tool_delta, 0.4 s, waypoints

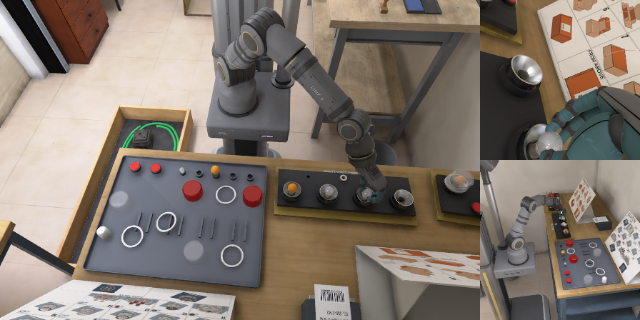R 324 781 406, 0 100 0, 58 0 -81, 14, tips 11 25 104, 21 52 105, 4 52 105. Base. Camera 1735, -2 83 55, 100 3 0

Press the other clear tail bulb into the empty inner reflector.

R500499518500500500486t505531485i497484494m500485492 B500500500
